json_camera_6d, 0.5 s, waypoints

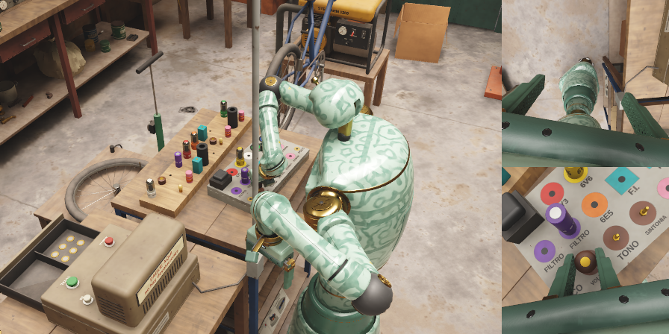R 26 54 1978, -24 34 91, 89 -29 34, 29. L 45 255 1352, 0 77 64, -72 -44 53, 110. Base. Camera 1390, 0 -77 -64
{"right": {"position": [0.026, 0.054, 1.978], "rotation": [-0.379, -0.895, 0.236, 0.895, -0.289, 0.340], "gripper": 0.029}, "left": {"position": [0.045, 0.255, 1.352], "rotation": [-0.694, 0.463, -0.552, -0.720, -0.442, 0.534], "gripper": 0.110}, "base": [0.000, 0.000, 0.000]}

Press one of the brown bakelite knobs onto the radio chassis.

{"right": {"position": [0.027, 0.068, 1.989], "rotation": [-0.379, -0.895, 0.236, 0.895, -0.289, 0.340], "gripper": 0.000}, "left": {"position": [0.045, 0.255, 1.352], "rotation": [-0.694, 0.463, -0.552, -0.720, -0.442, 0.534], "gripper": 0.110}, "base": [0.000, 0.000, 0.000]}
